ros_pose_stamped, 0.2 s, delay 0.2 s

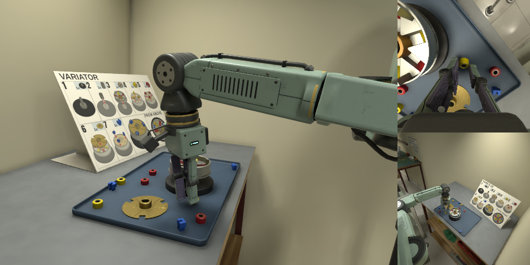R 540 361 35, -6 -13 -99, -89 45 0, 20. Base. Camera 263 764 273, 53 -82 -22, -83 -55 5
pose: {position: {x: 0.5404, y: 0.3612, z: 0.0353}, orientation: {x: 0.521, y: -0.851, z: 0.038, w: 0.061}}
gripper: {position: 0.0195}
base: {forward: 0.0000, left: 0.0000, turn_left: 0.000}

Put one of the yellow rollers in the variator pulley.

pose: {position: {x: 0.5445, y: 0.3701, z: 0.0294}, orientation: {x: 0.521, y: -0.851, z: 0.036, w: 0.058}}
gripper: {position: 0.0157}
